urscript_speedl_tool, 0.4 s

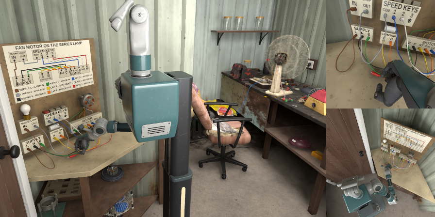R -472 691 1124, -32 90 -30, -69 0 72, 10, tips 17 30 106, 18 65 108, 6 44 74, -10 40 66, -21 39 59. Base. Camera 1520, 0 35 94, 100 0 0

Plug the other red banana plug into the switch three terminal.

speedl(in_tool([0.028, 0.011, 0.057, 0.00, 0.00, -0.01]), a=5)
rq_move(230)
set_thumb([0.000, 0.000, 0.000])
set_index([0.000, 0.000, 0.000])
set_middle([0.000, 0.000, 0.000])
set_ring([0.000, 0.000, 0.000])
set_little([0.000, 0.000, 0.000])
set_base([0.000, 0.000, 0.000])
